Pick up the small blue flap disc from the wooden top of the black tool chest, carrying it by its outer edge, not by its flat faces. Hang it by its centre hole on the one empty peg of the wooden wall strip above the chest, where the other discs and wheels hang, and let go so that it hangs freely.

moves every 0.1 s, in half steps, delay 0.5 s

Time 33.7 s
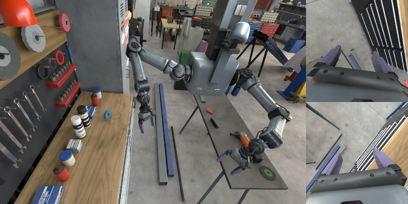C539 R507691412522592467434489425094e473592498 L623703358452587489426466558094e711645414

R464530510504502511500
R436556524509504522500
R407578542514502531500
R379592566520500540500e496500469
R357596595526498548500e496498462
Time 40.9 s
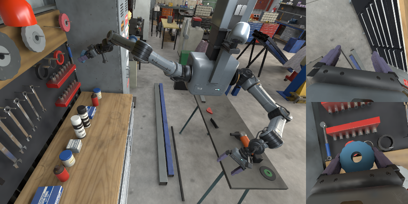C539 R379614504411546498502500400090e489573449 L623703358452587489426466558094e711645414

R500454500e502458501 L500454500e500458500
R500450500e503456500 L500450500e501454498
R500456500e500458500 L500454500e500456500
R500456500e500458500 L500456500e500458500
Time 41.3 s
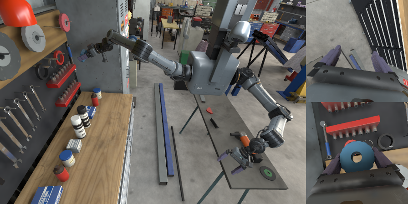C539 R379610504411546498502500400090e489570449 L623699358452587489426466558094e711641414

R500456500e501458498 L500458500e500458500
R500458500e501458498 L500460500e500458500
R500458500e500458500 L500460500e500458500
R500460500e500458500 L500460500e500460500
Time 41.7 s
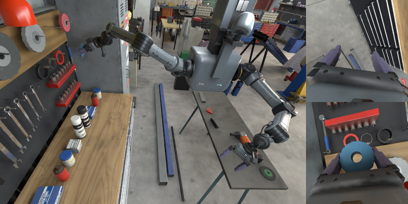C539 R379600504411546498502500400090e489561449 L623689358452587489426466558094e711632414

R500460500e500458500 L500460500e500460500
R500458500e501458498 L500460500e500458500
R500458500e501458498 L500460500e500458500
R500458500e500458500 L500458500e500458500
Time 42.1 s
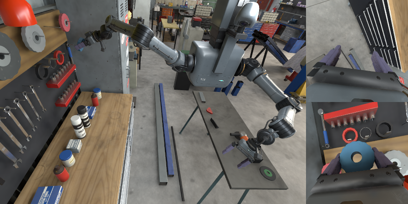C539 R379591504411546498502500400090e489551449 L623680358452587489426466558094e711622414

R500458500e500458500 L500458500e500458500
R500462500e498460499 L500462500e500460500
R500474500e498466499 L500474500e499468502
R500488500e498482499 L500488500e499484502
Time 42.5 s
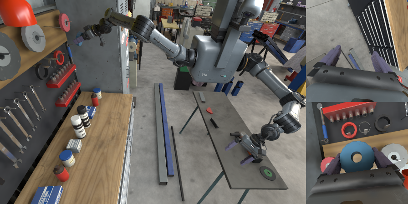C539 R379582504411546498502500400090e489542449 L623671358452587489426466558094e711613414

Re500496500 Le500496500
hold
hold
hold
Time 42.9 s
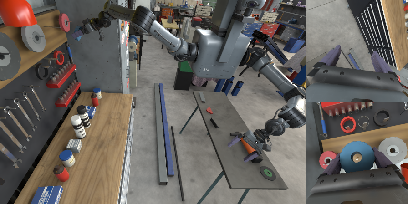C539 R379574504411546498502500400090e489533449 L623663358452587489426466558094e711605414

R471490505
R440482512
R422482513
R420484509
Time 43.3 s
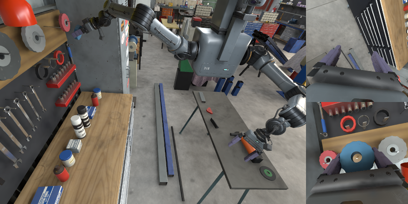C539 R379574504411546498502500400090e489533449 L623663358452587489426466558094e711604414

R424490504500500503500
R430494502
R440496502 L500500500
R449498501
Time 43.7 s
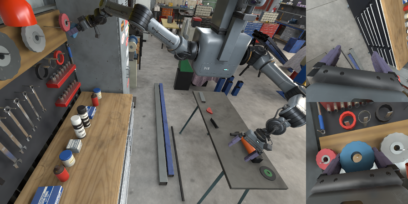C539 R368571506411546498502500400090e484535457 L623663358452587489426466558094e711604414

R457500500
R463500499
R470502500
R477506500
